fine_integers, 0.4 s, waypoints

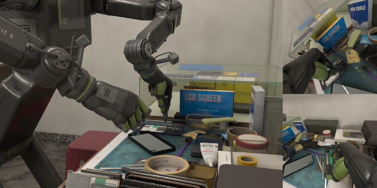R 370 -243 136, 0 65 -76, 100 0 0, 16, tips 17 25 107, 17 69 108, 6 44 74, -10 40 66, -21 39 59. L 384 60 92, 8 1 -100, -25 -97 -3, 2, tips 17 -34 124, 16 -56 126, 6 -45 62, -10 -44 55, -20 -38 54. Base. Camera 609 -901 349, -29 93 -21, 95 30 -1
37005,-24306,13554,-18163,-18152,-6667,1595,1716,2526,10653,1722,6865,10757,638,4376,7396,-960,4003,6613,-2114,3905,5941,38407,6028,9151,-30938,3916,-1224,154,1715,-3399,12400,1614,-5575,12566,648,-4532,6201,-1005,-4368,5545,-2040,-3829,5440,0,0,0

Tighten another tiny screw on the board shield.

37014,-24319,13544,-18162,-18149,-6673,1627,1739,2467,10657,1738,6921,10772,638,4371,7331,-964,4008,6613,-2138,3951,5901,38815,5907,9291,-30905,-2424,-1111,0,1808,-5211,11799,2008,-3648,11752,645,-4529,6193,-1020,-4378,5519,-1977,-3834,5451,17,-5,1
